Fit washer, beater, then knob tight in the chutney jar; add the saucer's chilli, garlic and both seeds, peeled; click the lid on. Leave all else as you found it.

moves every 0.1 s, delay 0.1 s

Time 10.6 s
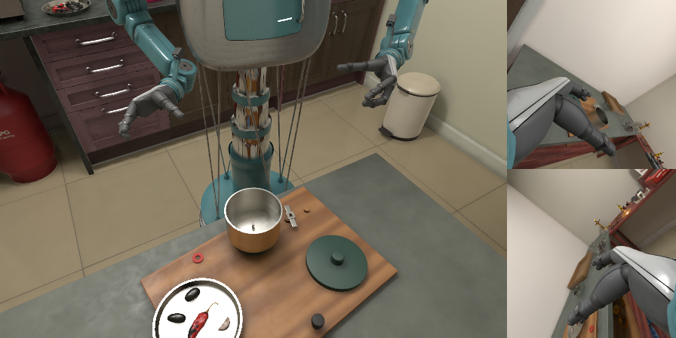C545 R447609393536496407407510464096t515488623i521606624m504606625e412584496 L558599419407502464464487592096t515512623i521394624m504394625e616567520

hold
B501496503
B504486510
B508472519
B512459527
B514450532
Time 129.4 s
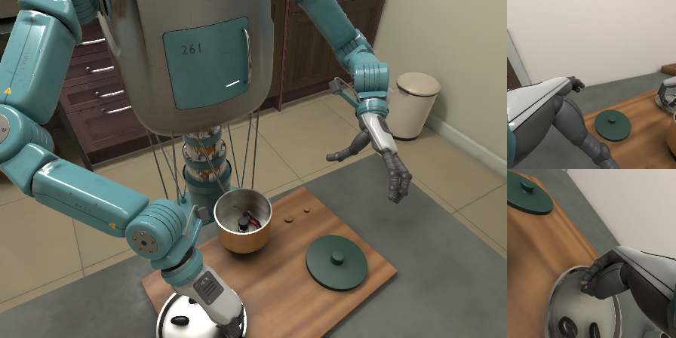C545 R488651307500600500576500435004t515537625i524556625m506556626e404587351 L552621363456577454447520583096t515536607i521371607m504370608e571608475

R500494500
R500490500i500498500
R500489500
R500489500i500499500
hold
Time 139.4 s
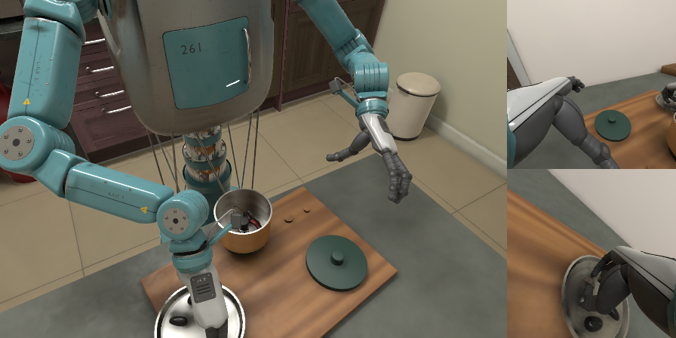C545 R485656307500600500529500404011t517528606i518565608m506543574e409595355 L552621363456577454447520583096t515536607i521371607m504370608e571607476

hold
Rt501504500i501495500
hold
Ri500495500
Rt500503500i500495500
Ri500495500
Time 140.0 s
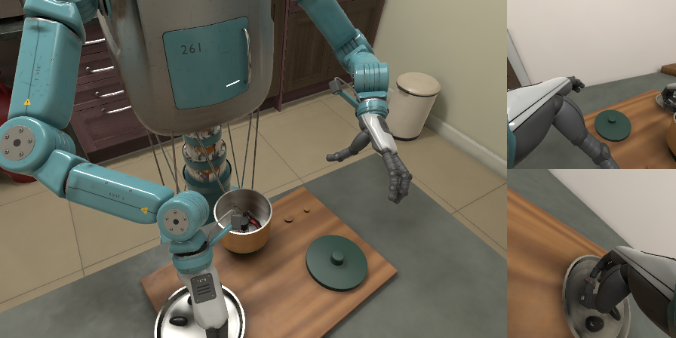C545 R485656307500600500529500404006t518531606i518561608m506543574e409595355 L552621363456577454447520583096t515536607i521371607m504370608e571607476

Rt500502500i501495500
Rt500503500i501495500
Rt500500499i500499499m500500499
Rt500501498i500499498m500500497
hold
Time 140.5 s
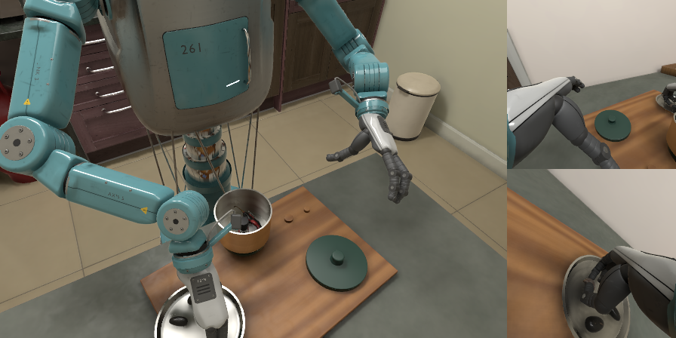C545 R485656307500600500529500404001t517533607i519556608m506543574e409595355 L552621363456577454447520583096t515536607i521371607m504370608e571607476

Rt501504499i501497499m500500497
R500498500m500500497
R500495500m500500497
R500493500i500497499m500500497
R501491500
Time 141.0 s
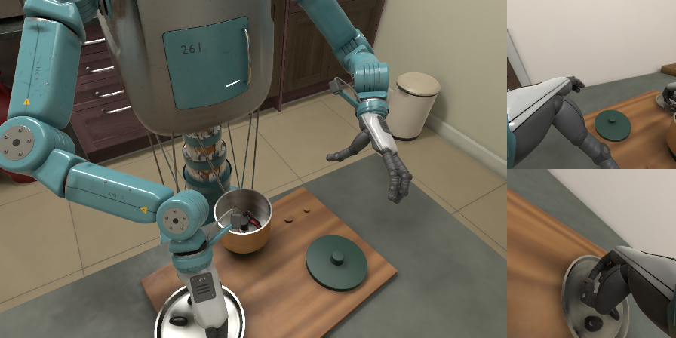C545 R485655307500600500529500404001t518534606i519556608m506544569e409594355 L552621363456577454447520583096t515536607i521371607m504370608e571607476

R500490500
R500490500
R500490500
R500492499
hold
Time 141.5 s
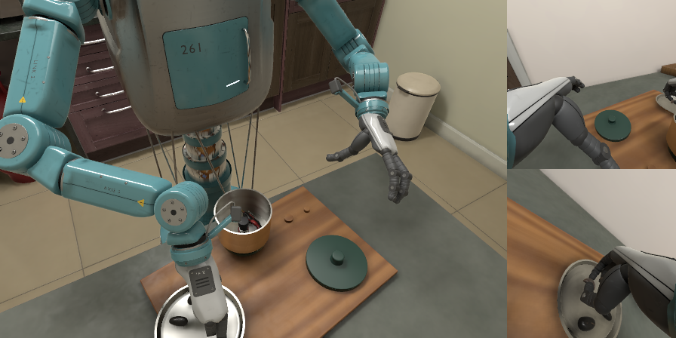C545 R485650307500600500529500404001t518534606i519556608m506544567e408593354 L552621363456577454447520583096t515536607i521371607m504370608e571607476

hold
hold
R500493502
R500484504500499500500
R502475512500497500500e494490494
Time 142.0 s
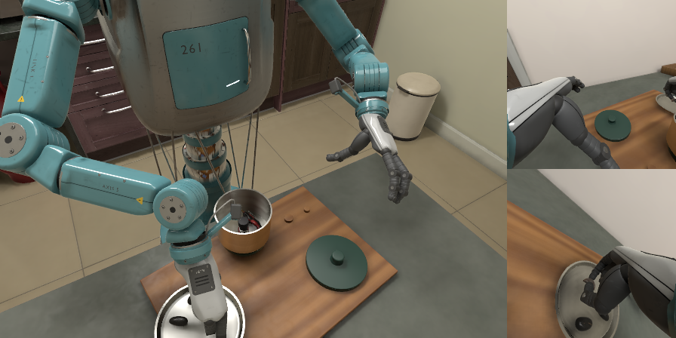C545 R485648307500600500529500404001t518534606i519556608m506544567e408592354 L552621363456577454447520583096t515536607i521371607m504370608e571607476

R504471523500495500500e493489494
R505470532500494500500
R506473539501493501500
R507477541501492501500
R508483543500491500500
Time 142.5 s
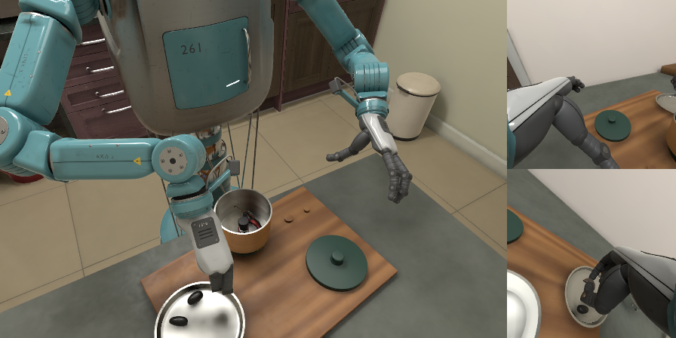C545 R487633321500600500537500407001t518534606i519556608m506544567e404588352 L552621363456577454448520583096t515536607i521371607m504370608e571607476

R508490545500491500500
R507495545501491500500
R507500540501492500500e506505502
R506505534501493500500
R504512523500495501500
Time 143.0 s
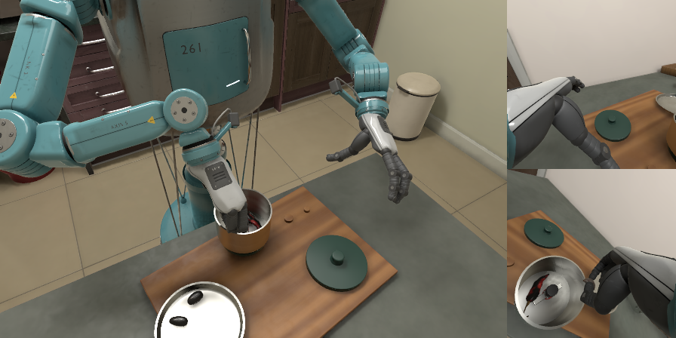C545 R491628344500600500552499415001t518534606i519556608m506544567e406590353 L552621363456577454448520583096t515536607i521371607m504370608e571607476

R502518512
R501519504500499500500
R500516501
R500509500
R500503500
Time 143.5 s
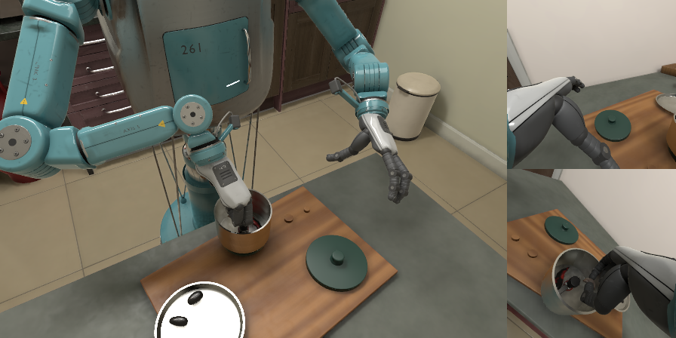C545 R492636351500600499556500417001t518534606i519556608m506544567e406594356 L552621363456577454447520583096t515536607i521371607m504370608e571607475

hold
hold
Rt500501499i500499499m500500499
Rt501500500i500499500m500500499
Rt500499500i500501500m500500501
Rt500498500i500502500m500500501
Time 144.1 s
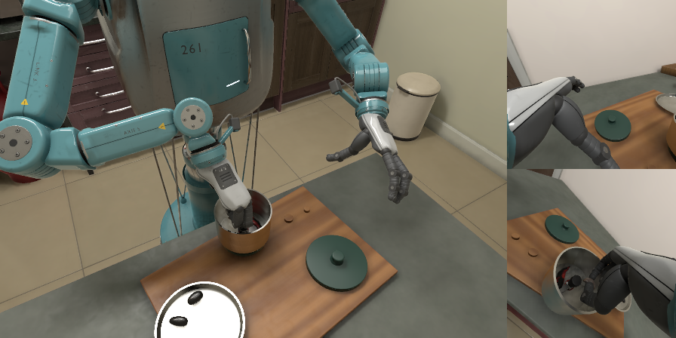C545 R492637351500600500556500417001t518534607i518556608m506544567e406595356 L552621363456577454447520583096t515536607i521371607m504370608e571607475

Rt500497500i500503500
Rt500497500i500503500
Ri499505500m500500502
Rt499500500m500500504
Rm500500505
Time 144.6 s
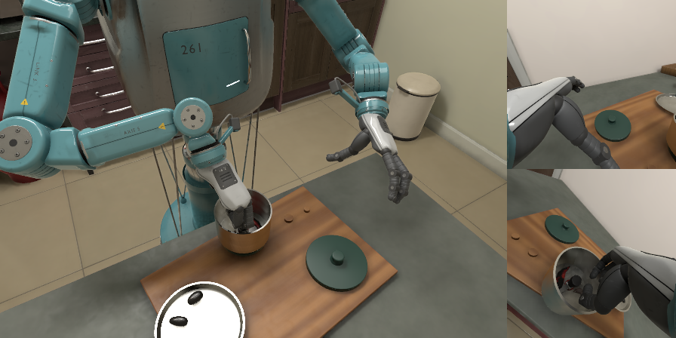C545 R492637351500600499556500417007t518530607i518561608m506544569e406595356 L552621363456577454447520583096t515536607i521371607m504370608e571607476

Rm500500504
Rt500501500
hold
Rm500500501
R500497500
R500492500
R500486500
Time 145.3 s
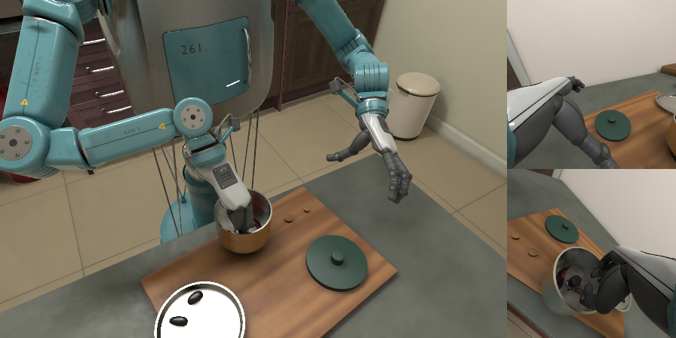C545 R492637351500600500556500417007t518531607i518563608m507543574e406595356 L552621363456577454447520583096t515536607i521371607m504370608e571607475

R500480500
R500478500
R500482500e503491494
R500490500
R500496500
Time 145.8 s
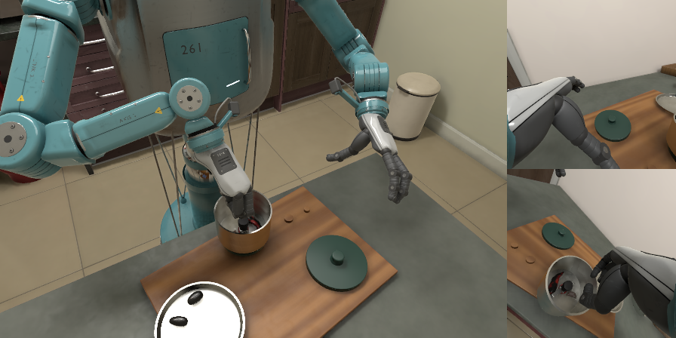C545 R492627351500600500556500417007t518531607i518563608m507543574e408591353 L552621363456577454447520583096t515536607i521371607m504370608e571607476

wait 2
R500500500
Rt500497504i500504505m499500504
Rt500486514i500517515m499505523
Rt501469518i502531517m498528544
Rt499465512i505534509m499552544
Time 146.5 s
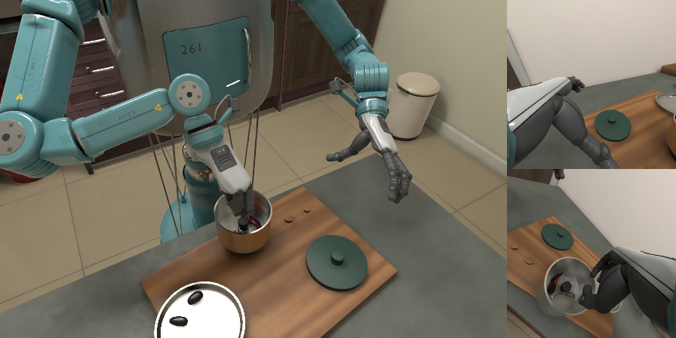C545 R492626351500600500556500417014t518527612i517569615m506543581e408591353 L552621363456577454447520583096t515536607i521371607m504370608e571607476

Rt499472503i506524501m500551527
Rt497485499m503535508
Rt498492498i502505499m502519500
hold
hold
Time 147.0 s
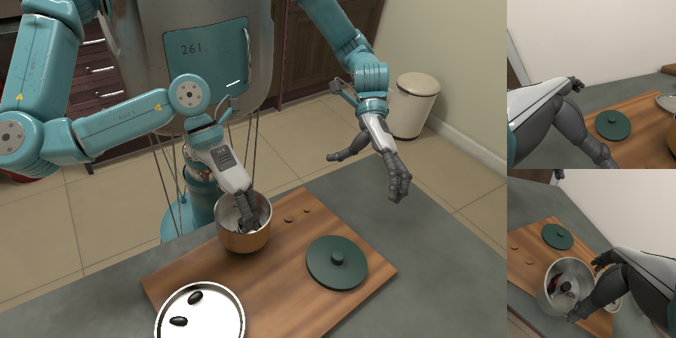C545 R492626351500600500556500417096t516489623i523605624m506601625e408591353 L552621363456577454447520583096t515536607i521371607m504370608e571607476

hold
hold
R497496495500502500500t500508501i500494501m500497500
R493493489500504500500t500513501i500488501m500491500
R488495478500509500500t500517502i500485501m500487501
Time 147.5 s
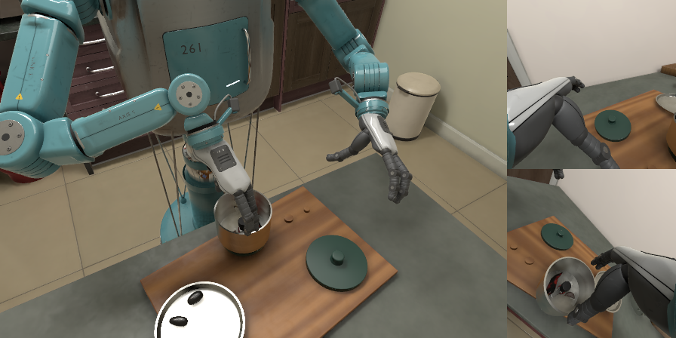C545 R491625350500600500555500417096t515489623i523604625m506606625e408590353 L552621363456577454447520583096t515536607i521371607m504370608e571607476

R482498468500513500500t500515500i501488500m500487500
R479501464500515500500t500513500i501488500m500488500
R478505462500515500500t500511500i500488500m500488500
R477509461500516500500t500512500i500488500m500488500e485495500
R476513460500516500500t500511500i500488500m500488500e487496501
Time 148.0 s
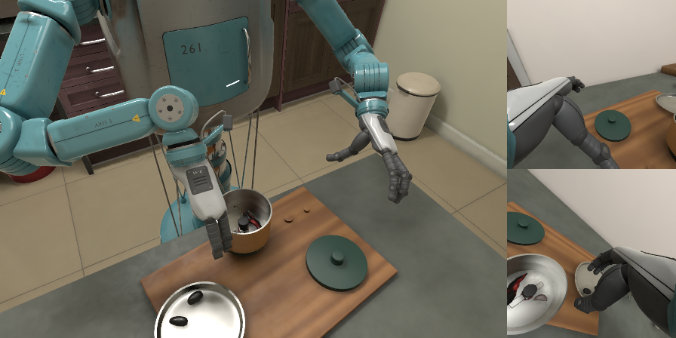C545 R482625334500600500535500406058t515511624i524583625m506587625e401588352 L552621363456577454447520583096t515536607i521371607m504370608e571607476

R477517460500516500500t500509500i500488500m500488500e490499502
R477520461500516500500t500509500i500488500m500488500e494502503
R479520464499515500500t500508500i500495500m500489500e496503502
R482519469499513500500t500502500i500496500m500495500e499503502
R489517481499508500500t500503500m500496500
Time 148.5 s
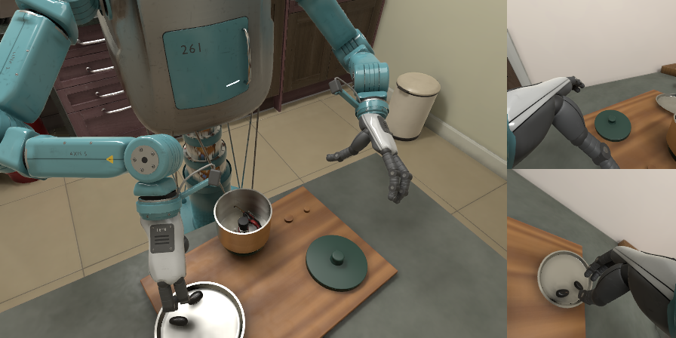C545 R470634313500600500506500400026t515526624i524566626m506568625e396588353 L552621363456577454447520583096t515536607i521371607m504370608e571607476

R495514491499503500500i500497499m500499499
R498508497t500505499i499497499m500498499
R500503499500501500500t500501500i500499500m500499500
Rt500503499i500499500m500498500
Rt500499501i500502501m500500501
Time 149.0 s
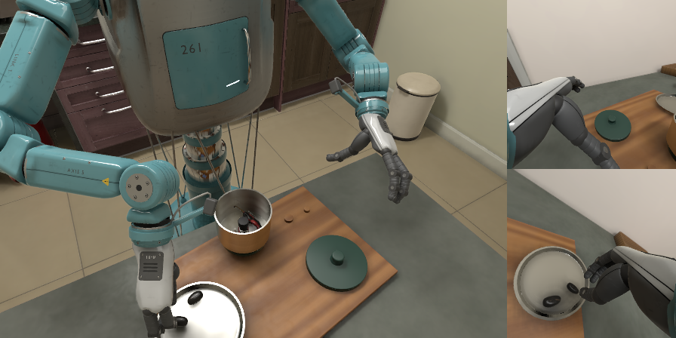C545 R466640307500600500498500400018t515530624i523563625m506564625e397589354 L552621363456577454447520583096t515536607i521371607m504370608e571607476

Rt500499500
Lt500498502i500502503m500501501
Lt501492508i501508509m501507506
Lt502485512i502515513m502513511
Lt499480513i502523514m502515512
Lt501483509i502515508m501517511
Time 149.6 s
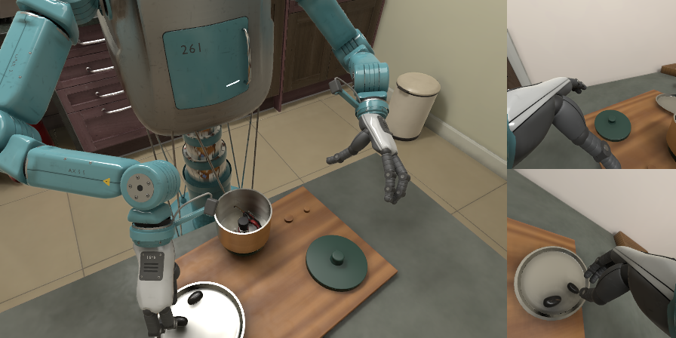C545 R466640307500600500497500400020t515529624i523564626m506564625e397589354 L552621363456577454447520583096t516529614i522377615m505376614e571607476

Li501509504m501513507
Lt501496502i500503502
hold
Lt498500501
hold
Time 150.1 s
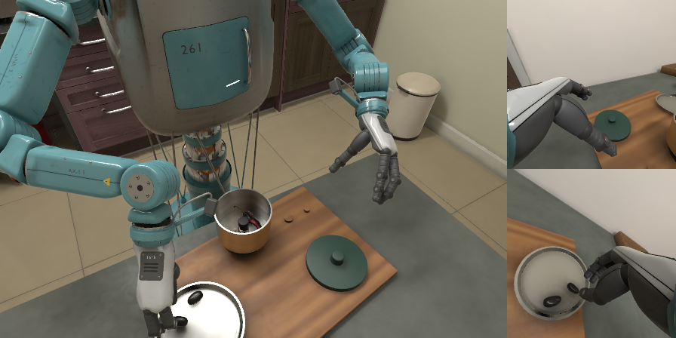C545 R466640307500600500497500400020t515529624i523564626m506564625e397589354 L552621363456577454447520583096t517513623i524394624m507394625e571607476

R500501500
R503506501500499500500
R506513502500498500500
R506519501500498500500
R506521501500498500500
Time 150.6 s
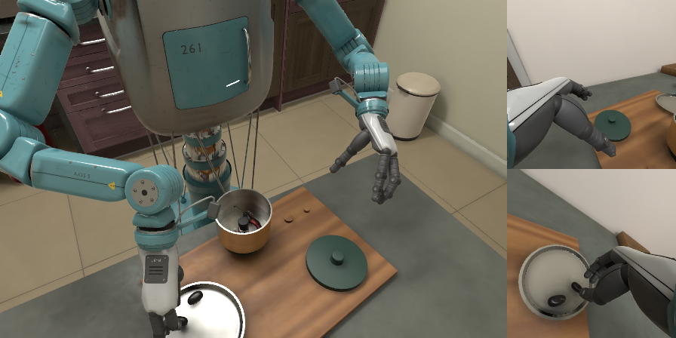C545 R468644307500600500499500400020t515529624i523564626m506564625e398590355 L552621363456577454447520583096t515512623i524394624m507394625e571607476

R503517501
R501512501
R500506500
hold
hold
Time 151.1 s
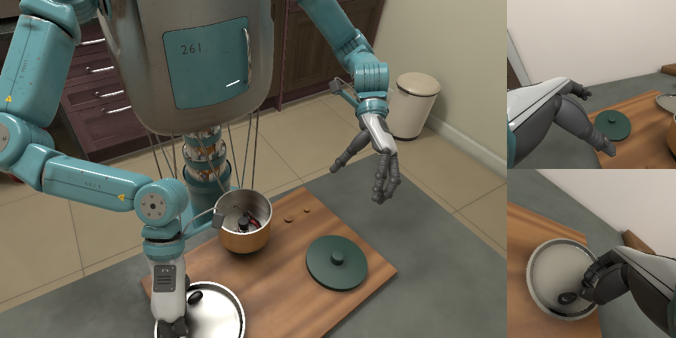C545 R469651308500600500501500400020t515529624i523564626m506564626e400593356 L552621363456577454447520583096t515512623i524394624m507394625e571607476

Rt500502501i500496500m500497500
R500500500t500504501i500494500m500495500
Rt500505500i500494500m500494500
Rt500506500i500493500m500494500
Rt500502500i500493500m500494500
Rt500504499i500498499m500499499
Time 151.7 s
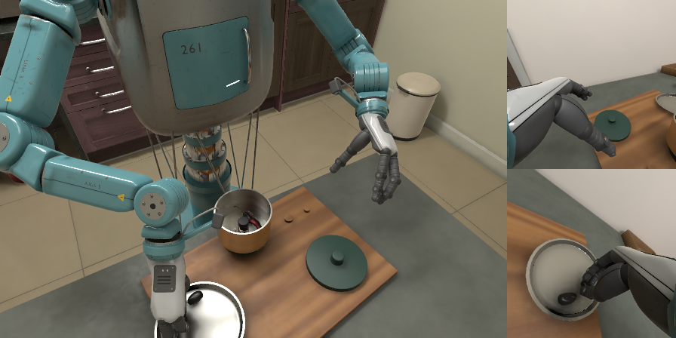C545 R469651308500600500501500400011t515532625i524558626m506558626e400593356 L552621363456577454447520583096t515512623i524394624m507394625e571607476

Rt501508497i499498498m500499498
Rm500499498
Rt501509498i499496499m500495499
Ri500495499
hold
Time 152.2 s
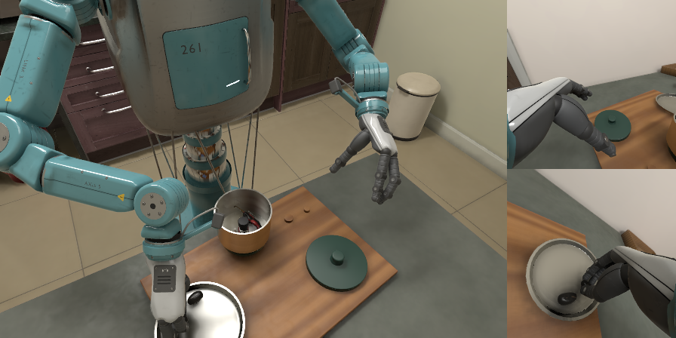C545 R469651308500600500501500400009t515534625i524558626m507558626e400593356 L552621363456577454447520583096t515512623i524394624m507394625e571607476

hold
R500499500
R500497500
R500492500
R500487500
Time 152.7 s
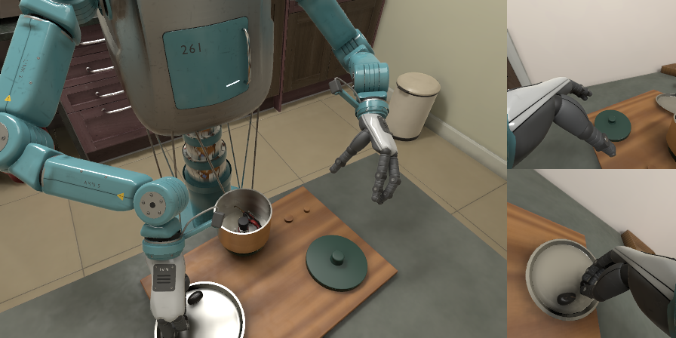C545 R469650308500600500500500400009t515533625i525557626m507558626e400593356 L552621363456577454447520583096t515512623i524394624m507394625e571607476

R501484500
R500485500
R500491500
hold
hold
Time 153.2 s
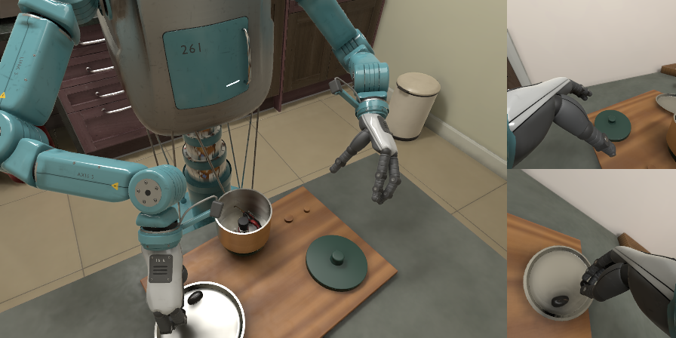C545 R469643308500600500500500400009t515533625i525557626m507558626e399591355 L552621363456577454447520583096t515512623i524394624m507394625e571607476

R500498500e499496498 L500495499498501506500t500497501i500505501m500503500
R500495500 L499489498495502511500t500492501i500511501m500509500
R500488500 L500485497493502515500t500489501i500514500m500513500
R500482500 L499484497493502517500t500488500i500511500m500513500
R501477500500499499500 L498484496493502517500t500488500i500511500m500512500
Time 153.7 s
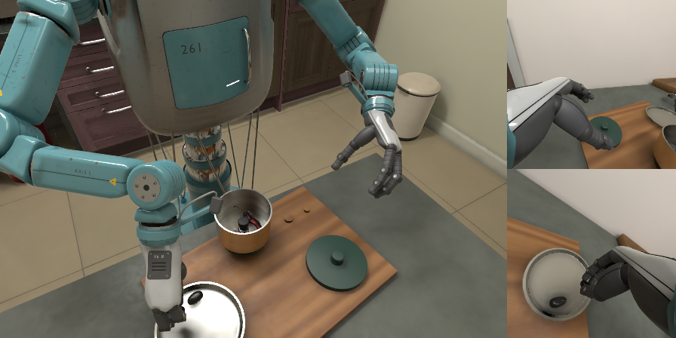C545 R469640308500600500501500400009t515533625i525557626m507558626e398589354 L551615361442564450447516583082t515503624i523408625m507404625e572606477

R502475501500498498500 L497484496492503517500t500488500i500513500m500512500
R502475502500496496500 L496485495492503517500t500486500i500512500m500512500
R504476504500493493500 L495485495492502517500t500488500i500505500m500511500
R506477505500489490500 L494485494493502517500t500496500i500504500m500505500
R507478506500487488500 L493486494493503517500t500497500m500504500
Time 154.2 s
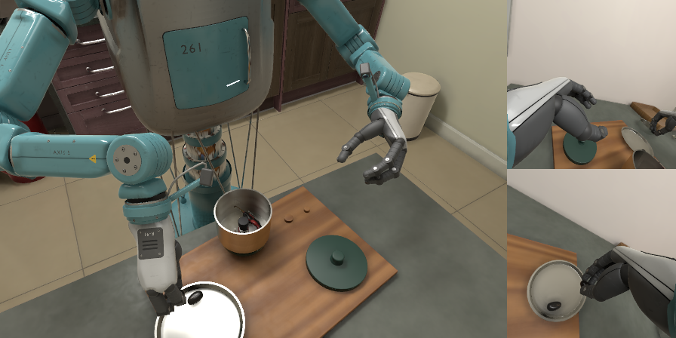C545 R471626309508600500509499400009t515533625i525557626m507558626e395585353 L548606359424535446446511583047t515485624i523422625m507422625e573605477

R508480506500487488500 L492487493493503516500t500501500i500501500m500501500
R508482506500487488500e480491503 L491488493493502516500t500493499i500503499m500504499
R508484507500487487500e481491504 L491488493493502515500t500499500i500501500m500501500
R508484507500487487500 L490488493494502514500t500495500i500503500m500502500
R508484506500487487500 L489489493494502513500t500501501i500499501m500499501
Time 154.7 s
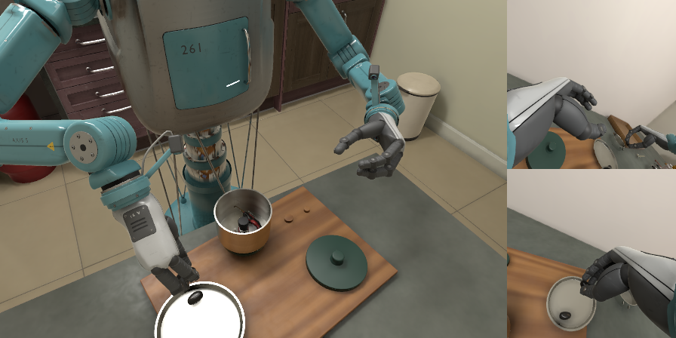C545 R476616313530595504532494406009t515533625i525557626m507558626e384581355 L543598355415504447448506585041t515481624i523425625m507426625e567610473

R508484505500487487500 L488490492494502513500
R508484506500487488500 L486490490494502514500t500501500
R508484506500486488500t502508498m499495497 L484490489494502515500
R509484506499486487500 L483489488493502516500
R510484507499486487500 L481488488493502516500
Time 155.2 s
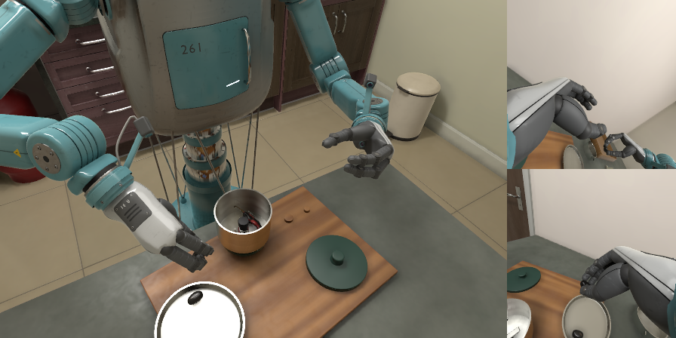C545 R481607316549586514553483417009t516533625i525557626m506557626e378578357 L536591350416476452450502587041t515481624i523425626m507425626e554618465

R510485507498486488500 L480487487494502515500
R510485507497486488500 L478486486495502512500
R510486507497487488500 L479487488497501507500
R511486507497487488500 L483490491
R512487507496487489500 L491495495
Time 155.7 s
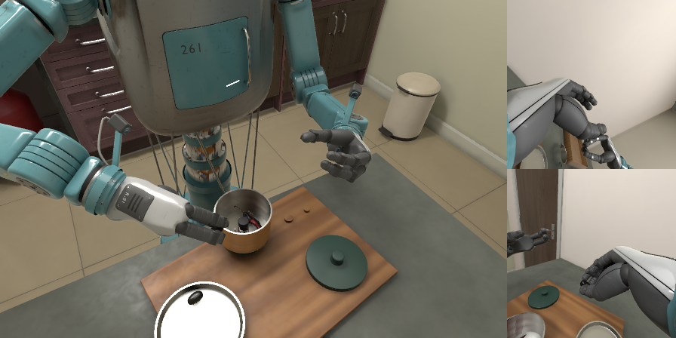C545 R487598320562574525566466433009t517533625i525557626m506556625e377578357 L525583344422454458453500588041t515481624i523425626m507425626e538622455

R512488508495488489500
R511488508494488489500t499509498m500497499 L500500500
R511489508494488490500
R511489508493489490500
R512489508493490490500
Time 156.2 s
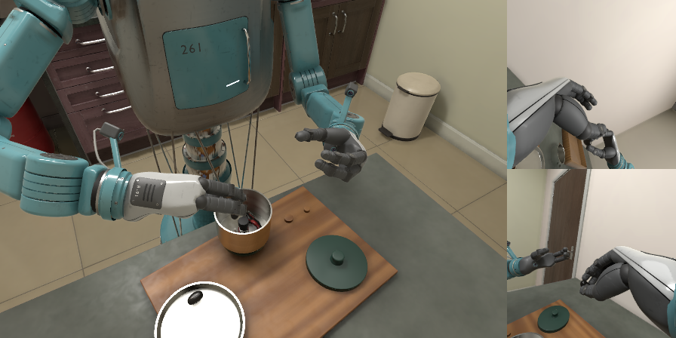C545 R494591325570564533571447453009t516533625i525557626m506557626e384586358 L524582343422455457452500588041t515481624i523425626m507425626e538622454

R512490508492490490500
R512490508492490490500
R513491509491490491500
R513492509491491491500
R513491509490491490500
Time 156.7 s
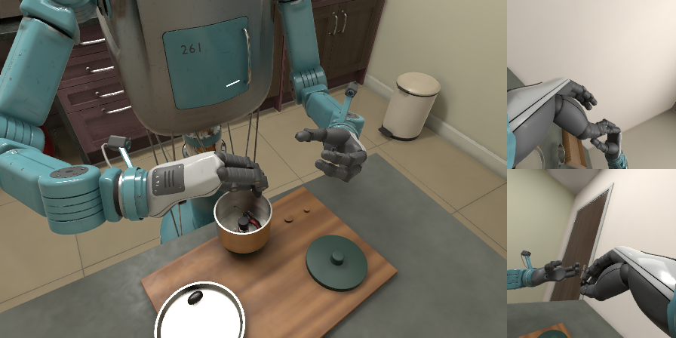C545 R501585329574556537566429476009t516533625i525557626m506557626e395594358 L524582343422455457452500588041t515481624i523425626m507425626e538621454

R514491509489491490500e523505498
R515491509489490490500e524502497
R515491510489490490500
R514491510489491490500
R514491509489491490500
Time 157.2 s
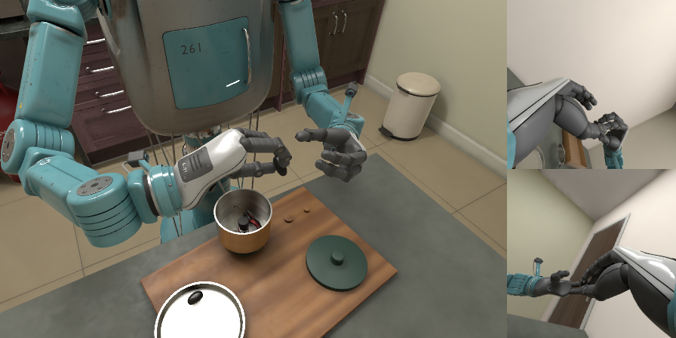C545 R509580335578549540552415503009t516533625i525557626m506557626e408597357 L524582343422455457452499588041t515481624i523425626m507425626e538622454

R513492508490491491500
R511493507491492493500
R506496505495496496500
hold
R500500500500500500500
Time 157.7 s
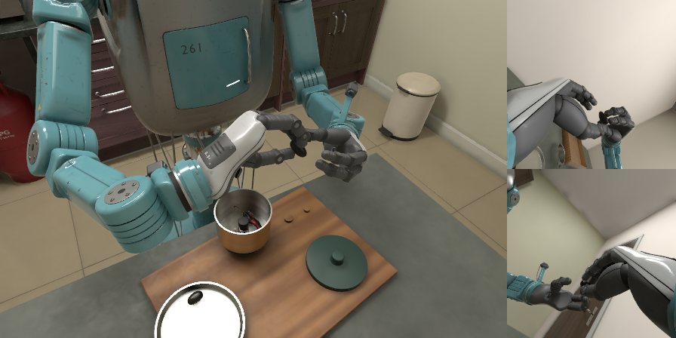C545 R514577338579545542540411521009t516533625i525557626m506557626e419596356 L524582343422455457452499588041t515481624i523425626m507425626e538622454

hold
hold
hold
L495497496503499501500
L491495493506498503500
L490494493506498503500
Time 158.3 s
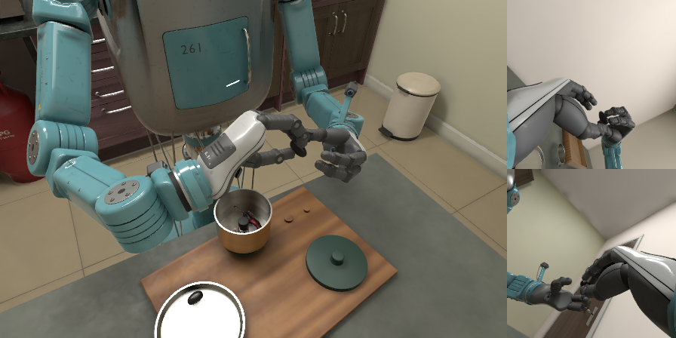C545 R514577338579545542540411521009t516533625i525557626m506557626e419596356 L523582342422455456452498588041t515481624i523425626m507425626e539621454

L491495494504498503500
L492495496
L494497497
L497498498
hold
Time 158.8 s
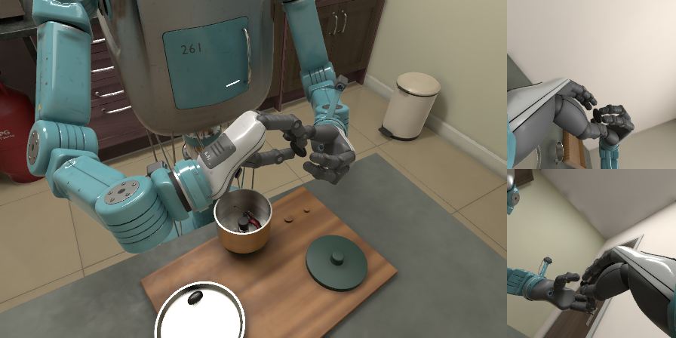C545 R514577338579545542540411521009t516533625i525557626m506557626e419596356 L518579339425455451450490586041t515481624i523425626m507425626e545619453

hold
Lt500497500i500504500m500503500
Lt500495500i500506500m500505500
Lt500495500i500506500m500506500
Lt500495500i500507500m500506500
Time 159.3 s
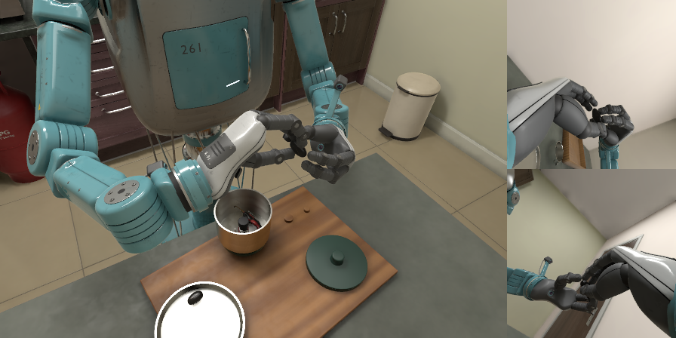C545 R514577338578545542540411521009t516533625i525557626m506557626e419596356 L518579339425455451450490586034t516478624i523429626m507428626e546619452

Lt500496500i500507500m500506500
Lt500496500i500507500m500506500
Lt500501500i500502500m500506500
Lt500498499i500503499m500501499
Lt500493499i500505499m500501499
